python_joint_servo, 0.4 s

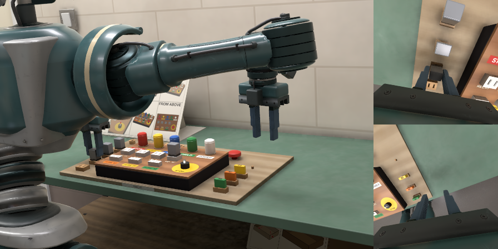R joints 117 74 -120 116 -85 83 -131, 385 -348 163, -1 0 -100, -17 -99 0, 39. L joints 62 56 -77 112 72 -86 55, 407 241 50, 0 0 -100, 0 -100 0, 31. Torso joints 375. Base. Camera -730 -902 530, 79 55 -26, 55 -83 -9
right.servo_j([2.039, 1.298, -2.101, 2.026, -1.488, 1.451, -2.282])
right.gripper.move(0.039)
left.servo_j([1.078, 0.974, -1.339, 1.950, 1.257, -1.502, 0.958])
left.gripper.move(0.031)
torso.move(0.375)
base.move(0.000, 0.000, 0.000)

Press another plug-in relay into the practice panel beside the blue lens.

left.servo_j([1.079, 0.975, -1.338, 1.951, 1.259, -1.505, 0.958])
left.gripper.move(0.020)
